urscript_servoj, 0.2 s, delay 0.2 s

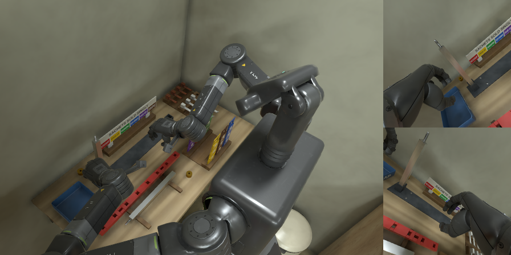R joints 89 33 -116 129 26 -87 108, 405 -105 216, 18 -8 -98, 98 1 18, 29, tips 15 25 124, 24 69 125, 6 68 125, -10 40 66, -22 39 60. L joints 70 51 -98 122 12 -62 86, 462 140 199, 26 -7 -96, -95 16 -26, 35, tips 15 -22 124, 24 -72 126, 7 -72 125, -10 -40 66, -21 -39 59. Torso joints 372. Base. Camera -45 472 1127, 32 -59 -74, -80 -59 11
servoj([1.5566, 0.5779, -2.0312, 2.2578, 0.4497, -1.5139, 1.8834]) # right
rq_move(179) # right
set_thumb([0.015, 0.025, 0.124]) # right
set_index([0.024, 0.069, 0.125]) # right
set_middle([0.006, 0.068, 0.125]) # right
set_ring([-0.010, 0.040, 0.066]) # right
set_little([-0.022, 0.039, 0.060]) # right
servoj([1.2197, 0.8817, -1.7068, 2.1260, 0.2167, -1.0754, 1.4933]) # left
rq_move(163) # left
set_thumb([0.015, -0.022, 0.124]) # left
set_index([0.024, -0.072, 0.126]) # left
set_middle([0.007, -0.072, 0.125]) # left
set_ring([-0.010, -0.040, 0.066]) # left
set_little([-0.021, -0.039, 0.059]) # left
set_torso([0.372])
set_base([0.000, 0.000, 0.0000])

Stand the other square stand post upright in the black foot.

servoj([1.3517, 0.2433, -2.0818, 2.0858, 0.3802, -1.7181, 2.0239]) # right
set_index([0.024, 0.068, 0.125]) # right
set_middle([0.006, 0.069, 0.125]) # right
set_ring([-0.010, 0.040, 0.067]) # right
set_little([-0.021, 0.040, 0.060]) # right
servoj([1.2308, 0.9057, -1.6514, 2.1074, 0.4136, -1.0744, 1.5730]) # left
